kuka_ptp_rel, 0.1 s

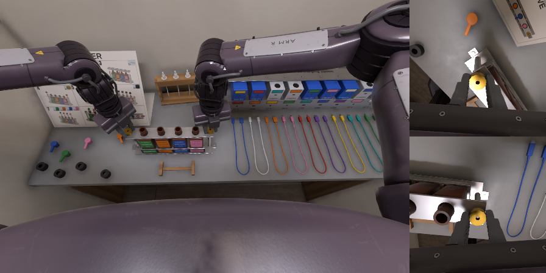R joints 96 15 -110 95 -71 4 158, 449 -25 135, 0 0 -100, 21 -98 0, 25. L joints 109 53 -128 108 -65 4 -167, 447 267 134, 0 0 -100, 77 -63 0, 25. Torso joints 805. Base. Camera 123 0 678, 48 -1 -88, -1 -100 0

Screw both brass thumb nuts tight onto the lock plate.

R: GRIP(40.1)
L: GRIP(40.1)
